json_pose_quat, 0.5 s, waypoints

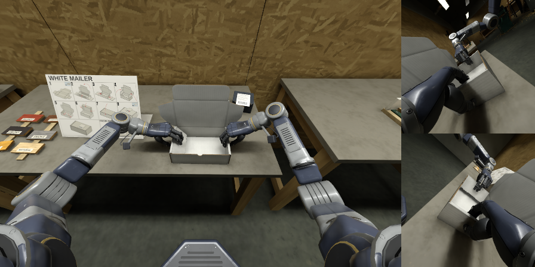R 530 -128 48, 1 21 -98, 3 98 21, 4, tips 16 44 122, 22 63 124, 6 63 124, -11 43 57, -22 42 51. L 537 120 48, 4 -48 -87, -1 87 -48, 39, tips 15 -22 124, 23 -76 126, 6 -76 125, -10 -41 64, -21 -39 60. Base. Head 0 48. Camera 108 2 591, 67 0 -74, 0 -100 0
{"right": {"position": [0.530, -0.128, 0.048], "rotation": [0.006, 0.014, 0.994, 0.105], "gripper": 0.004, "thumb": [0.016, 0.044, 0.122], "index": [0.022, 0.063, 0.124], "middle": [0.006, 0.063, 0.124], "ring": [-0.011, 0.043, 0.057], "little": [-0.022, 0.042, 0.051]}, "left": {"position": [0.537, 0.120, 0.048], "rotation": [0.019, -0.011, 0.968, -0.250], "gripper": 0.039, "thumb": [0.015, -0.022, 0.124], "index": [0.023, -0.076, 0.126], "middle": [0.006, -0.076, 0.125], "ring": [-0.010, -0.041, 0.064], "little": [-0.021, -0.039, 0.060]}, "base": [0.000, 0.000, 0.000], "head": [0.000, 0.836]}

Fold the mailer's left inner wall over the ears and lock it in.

{"right": {"position": [0.530, -0.128, 0.043], "rotation": [-0.001, 0.015, 0.994, 0.104], "gripper": 0.000, "thumb": [0.017, 0.065, 0.112], "index": [0.021, 0.052, 0.120], "middle": [0.005, 0.054, 0.119], "ring": [-0.011, 0.043, 0.056], "little": [-0.021, 0.042, 0.051]}, "left": {"position": [0.535, 0.119, 0.039], "rotation": [-0.001, -0.009, 0.984, -0.176], "gripper": 0.034, "thumb": [0.015, -0.028, 0.124], "middle": [0.006, -0.076, 0.126], "ring": [-0.010, -0.040, 0.067]}}
